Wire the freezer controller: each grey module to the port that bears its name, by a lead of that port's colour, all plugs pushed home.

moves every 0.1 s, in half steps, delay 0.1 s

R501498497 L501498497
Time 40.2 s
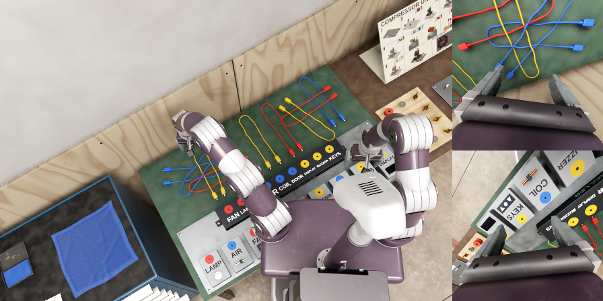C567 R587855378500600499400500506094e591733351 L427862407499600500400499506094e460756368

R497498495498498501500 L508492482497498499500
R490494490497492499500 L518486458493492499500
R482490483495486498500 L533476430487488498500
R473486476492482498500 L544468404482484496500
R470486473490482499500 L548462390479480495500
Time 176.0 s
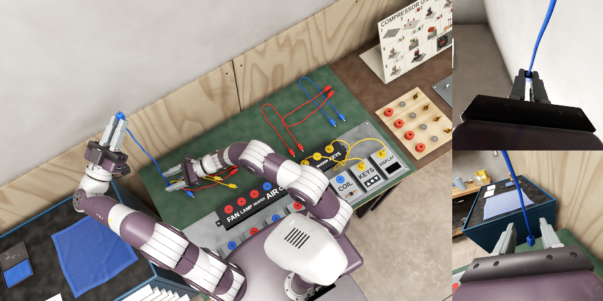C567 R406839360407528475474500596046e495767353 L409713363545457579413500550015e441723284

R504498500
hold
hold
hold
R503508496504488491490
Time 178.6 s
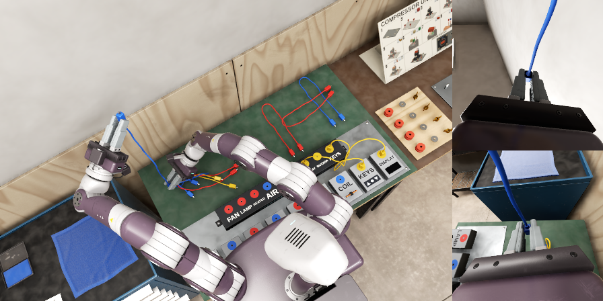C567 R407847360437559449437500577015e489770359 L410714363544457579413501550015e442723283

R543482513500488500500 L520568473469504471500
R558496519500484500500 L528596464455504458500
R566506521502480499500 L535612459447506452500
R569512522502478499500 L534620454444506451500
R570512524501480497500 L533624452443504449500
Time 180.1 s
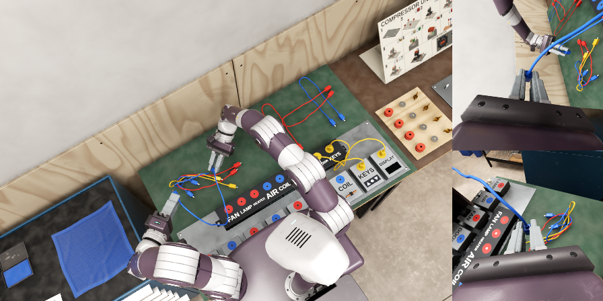C567 R449851375464562430411499545015e503771374 L429792333533525591488597477015e449721273

hold
hold
L502498499500500500500
hold
R499498498
hold
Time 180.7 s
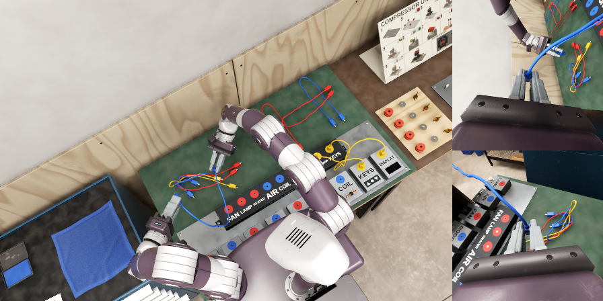C567 R450852375465562430410499544015e503771374 L429793332533527590489596475015e448721273

hold
hold
L504498498
B499497502
B497490507
B493478515
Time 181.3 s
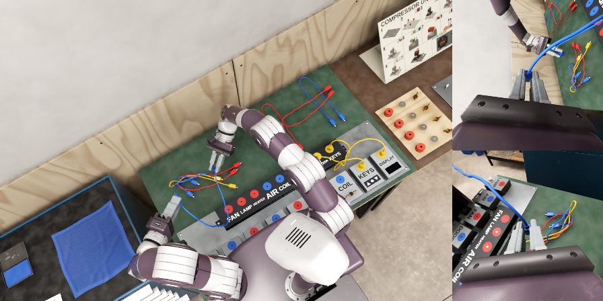C567 R450852375465562430410499544015e503771374 L429793332533527591490596475015e449721273

B490466524
B487456531
B485448536
B484441541
B483438543
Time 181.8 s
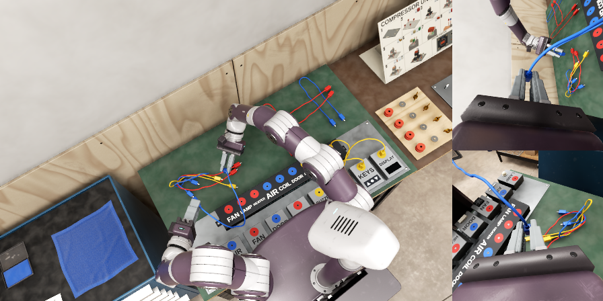C567 R462852374473562427406499535015e514771378 L447793328523527593492596474015e469721272

B483436545
B482436545
B483439543
B484444539
B487452534
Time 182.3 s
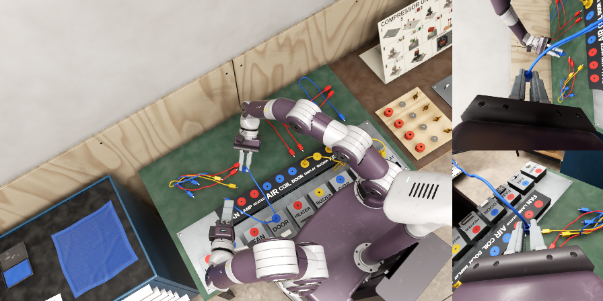C567 R481852375485562423402499519015e531771387 L473793327508527596496596473015e503721275

B489461527
B491471520
B495483512
hold
hold
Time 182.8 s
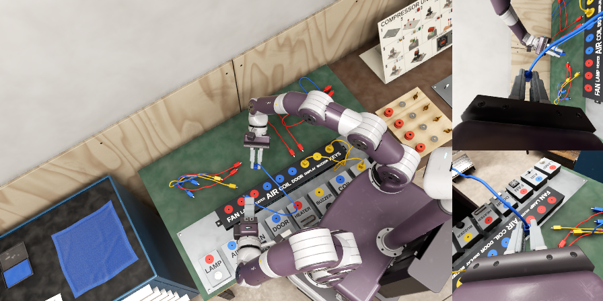C567 R490851377491562422401499511015e540771393 L486793329500527596498596473015e523721279

B500500500
hold
hold
R520500512500496500500 L520524494493498488500
R529506521500492500500 L527556483485498472500
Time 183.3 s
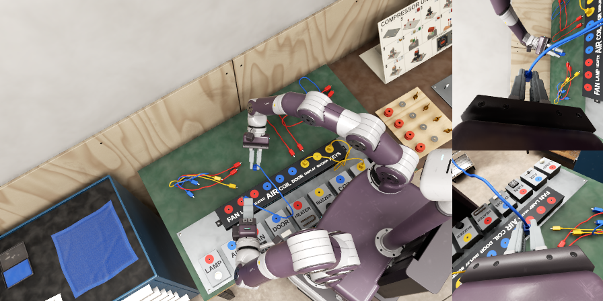C567 R489852376491562422401499511015e540771393 L485794328500527596499596473015e523721279

R537512530502488499500 L535586472479496457500e461518487
R542514536502486499500e502510512 L539606463473496446500e446530479
R548518538503486501500 L543616461471494443500
R550520539503486501500 L544618463471494445500
R550522539504484500500 L543618470471492445500
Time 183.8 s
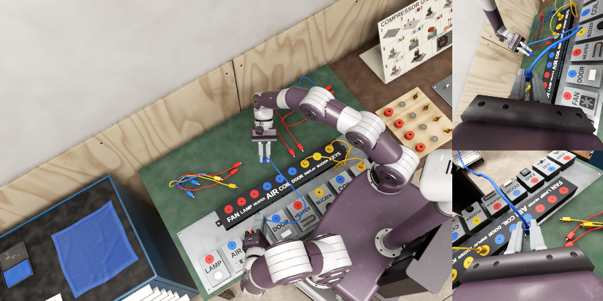C567 R500856385499563423400499500015e542773398 L494819320512543589540580456015e510728274

R551526540504484498500 L540620478472490444500
R551532540504484498500 L531622490471484443500
R552534538501486497500 L522622502469478442500
R555532527496488497500 L510618515467470438500
R556530515491488496500 L503610523468464440500
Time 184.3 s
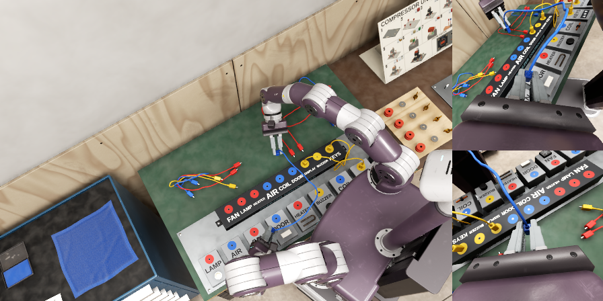C567 R514864396511564424401500486015e546780406 L502855318527555579583529452015e480755271

R548522504487492498500 L499584523476466452500
R531512495487496498500 L495550516486476469500
R519504492 L496522509491488484500
R507500496497500499500
hold
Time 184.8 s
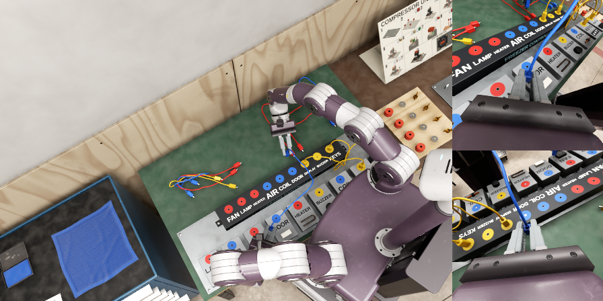C567 R521868396515558420402501482015e547785409 L501868322529557577594499466015e473767276

hold
R502498499
hold
hold
hold
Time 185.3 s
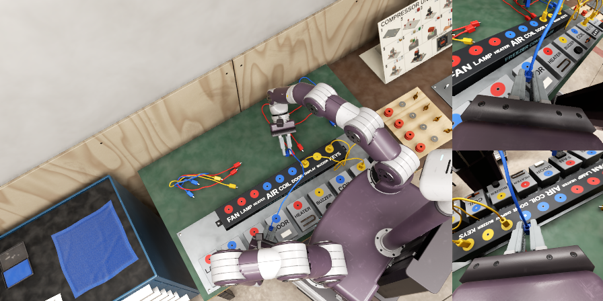C567 R521868396515557419402501483015e547785409 L501868322529557577594500465015e473767276

hold
hold
hold
L501498497
hold
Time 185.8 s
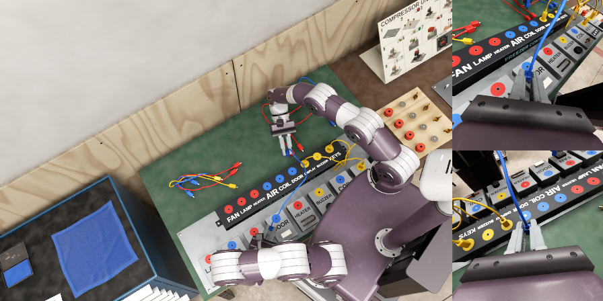C567 R521868396515557419402501483015e547785409 L501868322529557577594500465015e473767276

hold
hold
hold
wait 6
R510502476 L509504518
R517506452 L515508537
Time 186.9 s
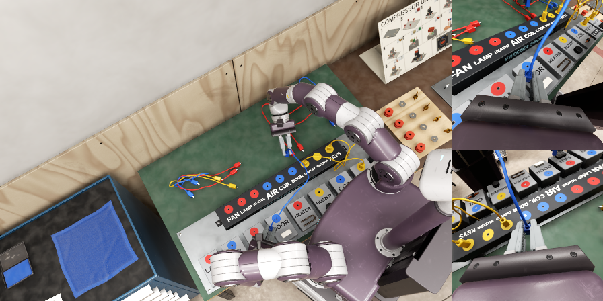C567 R521868395515557419402501483015e547785409 L501868322528557577594500466015e473767276

R520508439 L519510549
R521506441 L521512548499498503500
R516508455 L517514536
R512510471 L511512521
R506512486 L505512509
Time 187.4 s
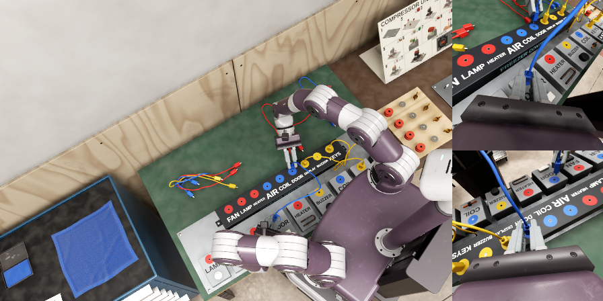C567 R526871381515557419402501483015e546780403 L505872334528558577594500466015e472772291

R504512495 L504512503500500500500
R502512499 L503512501
R502510499 L502510499
R502510499 L500508500
R502512499 L500510500
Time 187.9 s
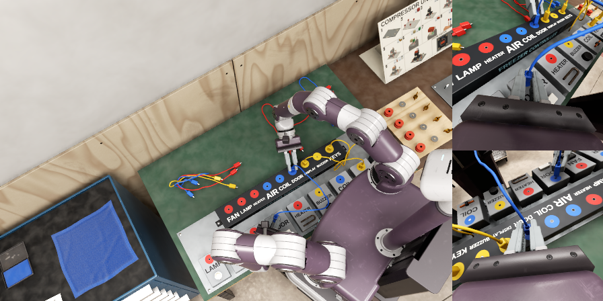C567 R526873381515557419402500483015e546782403 L506874334528557577594500466015e472775291

L500510500
hold
hold
hold
hold
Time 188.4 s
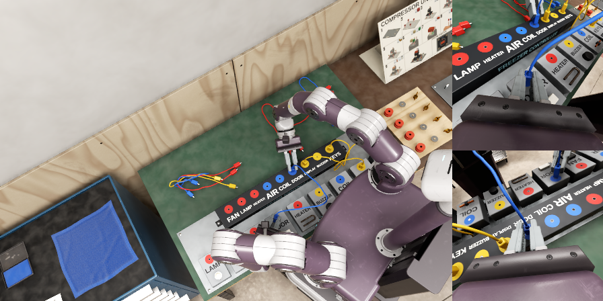C567 R526873381515556419402500483015e546783404 L506875334528557577594500466015e471776291

hold
hold
R503514496 L501510502
R504518495 L502516504
R503522494 L503518505
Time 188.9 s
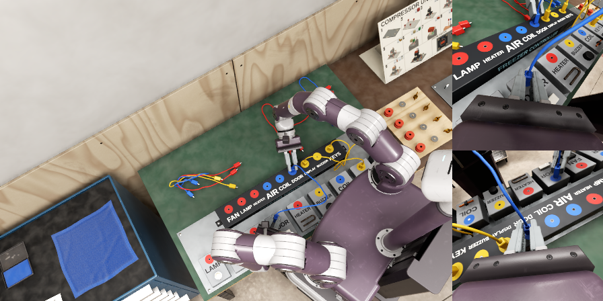C567 R526873381515556419402500483015e546783404 L506876334528557577594500466015e471776292

R504524491503500501500 L502516508
R503520494 L503518505
R503520496 L501518502
hold
L502518504
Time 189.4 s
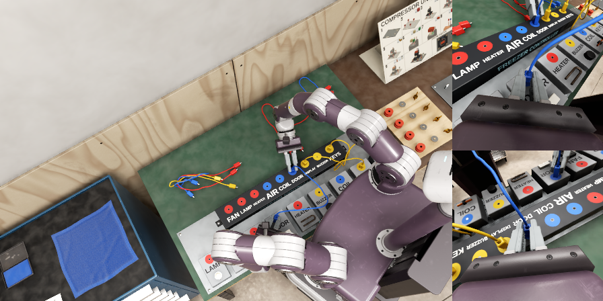C567 R526874381514556419401500483015e545784404 L506876334528556578594501466015e471778292

hold
R504520495
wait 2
R501508497 L503508501
R499500498 L504500498
R500498500 L505498497
hold
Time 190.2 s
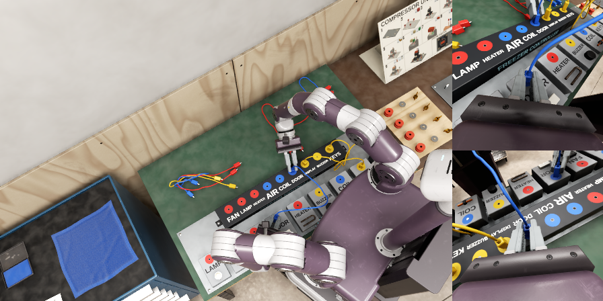C567 R526874381515557419402501483015e546784404 L506876335528557577594500466015e471777292

hold
R502500499 L504500498500500500500
R503502501498500501515 L500502500500498500515
hold
L500502500500500500500
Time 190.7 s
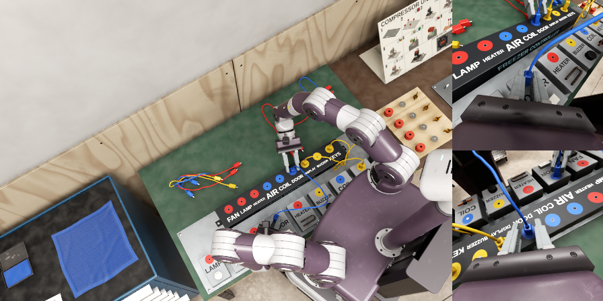C567 R526875381515557419402500482030e546783404 L506876334527558577594501467029e471777292

hold
R501498502 L501498497
R500486516 L498486483
R497472536 L490472465
R494454551 L484454449
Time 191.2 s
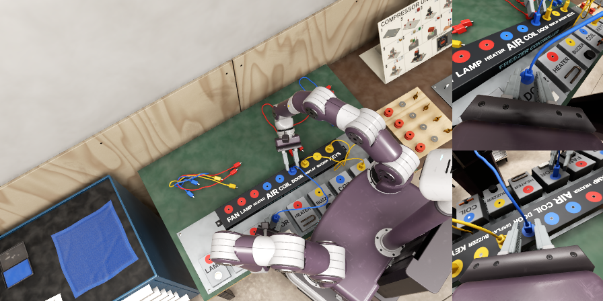C567 R526873383515557419402500482030e546783404 L505875332527558577594501467030e471776290

R492440557497502499494 L481440444503502501540
R493426547490510499500 L486428457510510510540
R495420532480520497500 L494422476521520523540
R495424521465536498500 L499426494534532538525
R493434520454550500500 L500436504544542551500
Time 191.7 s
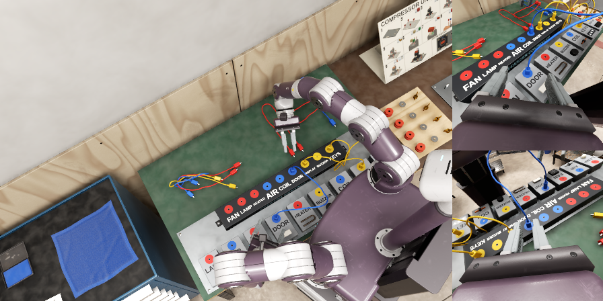C567 R523855395506549413400500493024e551778409 L501857322527553580590515459091e476760274

R491442525448558501500 L499446512548548560500
R487446534447564503500 L497452515549546565500
R484452543451566506500 L495456521548544567500
R483456552452568508500 L494460523546542568500
R482462564449570507500 L490464528547540570500
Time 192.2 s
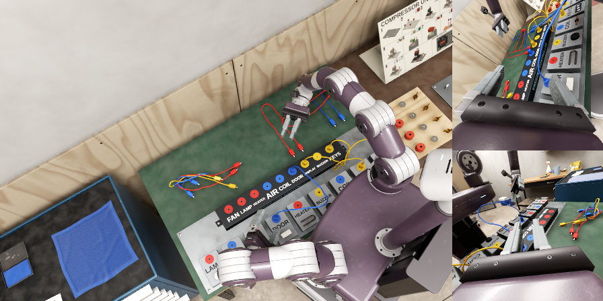C567 R519841404455508411411506545024e564781419 L500844326537536586543575450093e479755275

R482470571449568507500 L488470532547538570500
R481476578447566508500 L485474535547536570500
R482480585444564510500 L484478538549534569500
R487482589441558513500 L483484541549532569500
R493486588443552517500 L482488542548530567500
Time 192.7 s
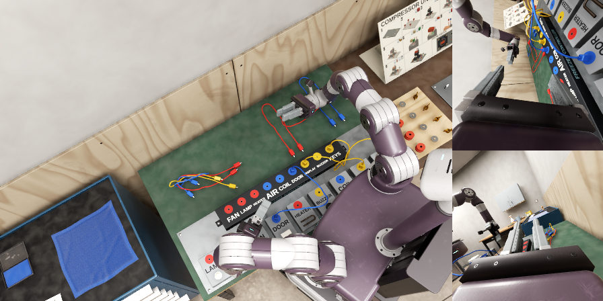C567 R514833427414467462451535580024e574790425 L495837336547526584466594491093e479755286

R498492572452540517500 L485492535539524556500
R501496556461530516500 L488494529531520545500
R504496546466524516500 L490494524527516538500
R507494546466524516500 L490496524528516539500
R511492558457530525500 L489496533538520550500
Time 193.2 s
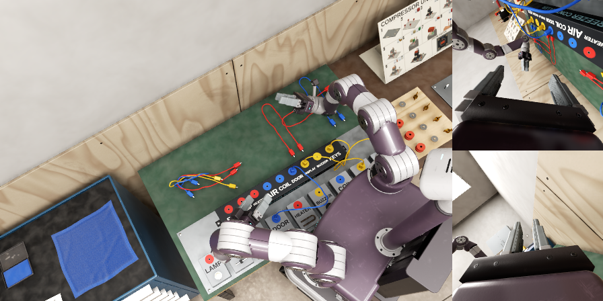C567 R514832441414449498465556575024e573796423 L492836344553522582434572523093e479757292

R518494572448534535500 L486498546547524561500
R526498574448536542500 L485498551552526567500
R532502572450536545500 L486498553555526568500
R537506564452536546500 L487498552557524567500
R543508559455538547500 L489500551557522567500
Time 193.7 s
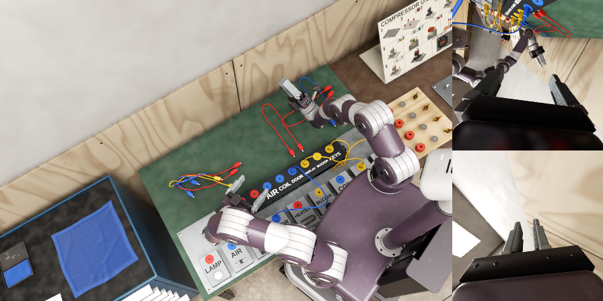C567 R521832462445433550461573556024e567808409 L488835359561518577422500562093e479762304

R549514553456540549500 L488500550559520568500
R551520548459540550500 L490500549558520566500
R552530542460540551500 L490500549560520565500
R555538534459542554500 L492500548560520565500
R558546528458542557500 L493500547561518567500
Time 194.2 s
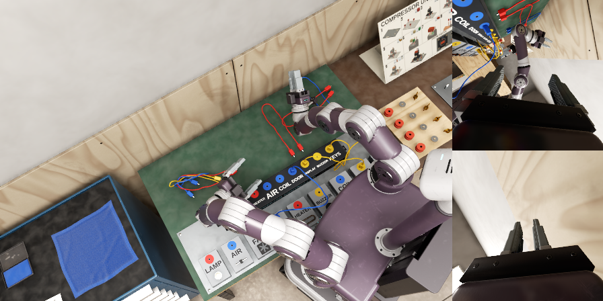C567 R532837474492442581448572546024e559809404 L485835371566515574452433557093e479768311

R562552521459542559500 L493500547563516566500
R561556517460544560500 L493500547562518564500
R561560512460544565500 L494500548561518563500
R559564509463544570500 L494500548564518563500
R558566507466546575500 L496500548564518563500
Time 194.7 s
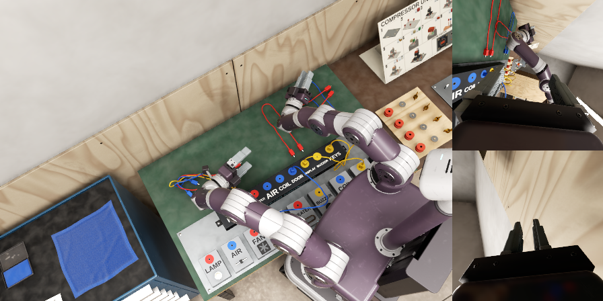C567 R550853479551489585429551549024e551805401 L483836385570514570517401504093e481776320

R556566506468546576500 L498500547564518563500
R552566504471546577500 L500500546563518562500
R551568502473548576500 L501500547563518562500
R546568500474548578500 L501500547563518562500
R540566499475544575500 L500500546560518561500
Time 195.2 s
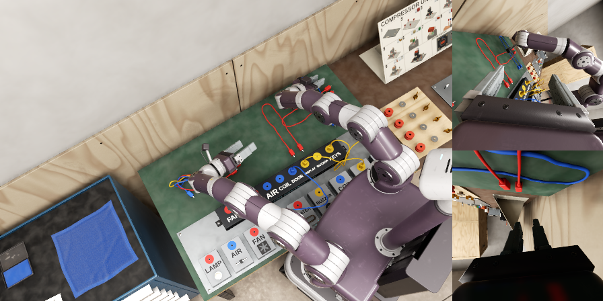C567 R562869481569545557430519569024e554798407 L482836397574516565557434452093e482783326

R533560498477538571500 L499500541556518558500
R524544498484528554500 L500500530544512544500
R517528498489518538500 L501498518530508530500
R508510498494508519500 L499498507515504515500
R503502496
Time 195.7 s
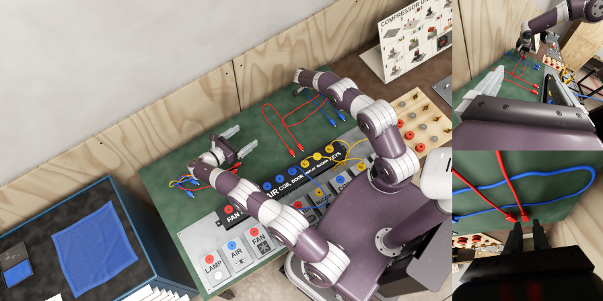C567 R569882481549582531447500585024e566791416 L482836406575521563566484427093e484789330

hold
hold
hold
hold
R502496495 L500498496
hold
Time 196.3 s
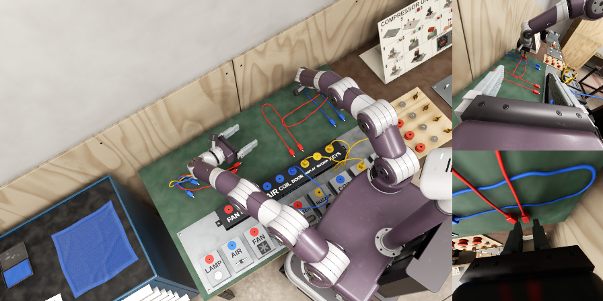C567 R569882481548582531447500585024e567790416 L482836406575521563566485427093e484789330

hold
R501498497
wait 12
R499496498
hold
hold
R501500497499498503489
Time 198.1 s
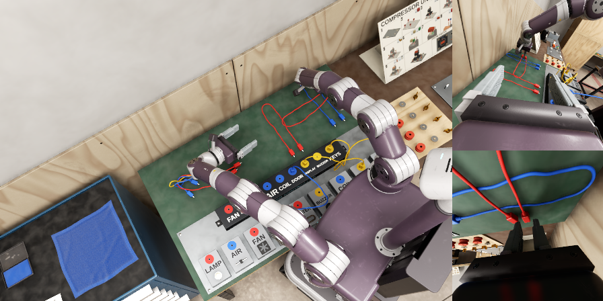C567 R569882481548582531447500585024e567790416 L482836406575521563566485427093e484789330

R495506491490494515500
R490514485480490527500
R489522483479488529500
R491530487484490525500
R495528491490494515500
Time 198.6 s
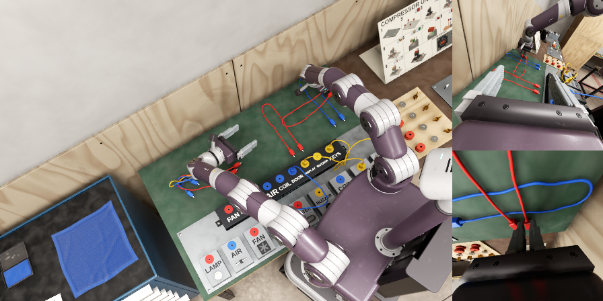C567 R567885479534591524442500581013e570787417 L482836406575521563566485427093e484789330

R499520494 L501498497
hold
R501510497500500500487
hold
hold
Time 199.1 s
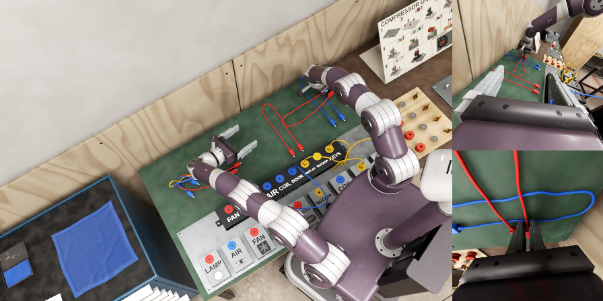C567 R566889478528594521439500580003e571788419 L482836405575521563566485427093e484789330

hold
R500502500
R493498499
R483494498
R473490496 L501498497
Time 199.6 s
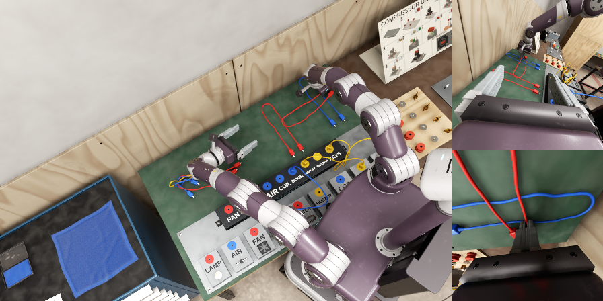C567 R565889478527594521439500580003e571788419 L482836405575521563566485427093e484789330

R464484497
R459486495
R459492495
R457498496
R457502496
